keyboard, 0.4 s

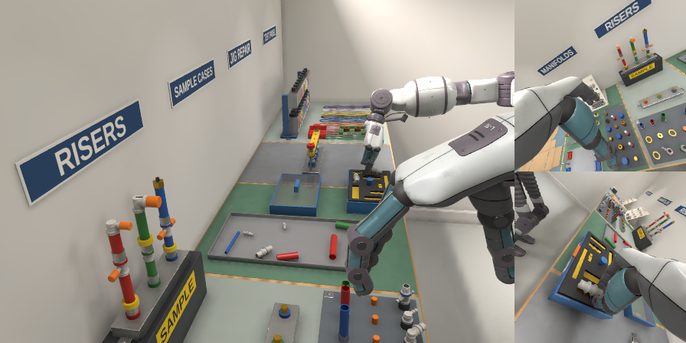R 377 641 1390, -19 98 5, -36 -2 -93, 5, tips 22 40 153, 24 75 155, 9 55 84. L 163 269 331, 0 100 0, 100 0 -7, 119, tips 22 14 152, 30 -130 154, 6 -130 154. Base. Camera 714, -2 41 91, 100 6 0

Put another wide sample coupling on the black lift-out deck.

R> d2 x5 index -1 2 0 middle 0 0 1
